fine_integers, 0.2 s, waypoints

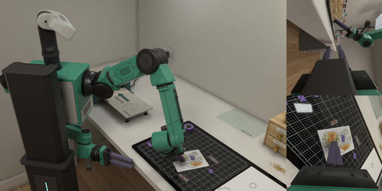R 21 -532 23, 52 -33 -79, 4 -91 41, 0. L -22 -316 5, -23 -97 -1, 0 -1 100, 22. Camera -912 -535 841, 86 15 -49, 17 -98 0
2059,-53173,2330,26397,2144,7262,0,-2204,-31633,459,15696,-1808,-1862,2249

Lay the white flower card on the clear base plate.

2134,-53008,2149,26429,2145,7279,0,-2183,-31649,449,15700,-1806,-1866,2249
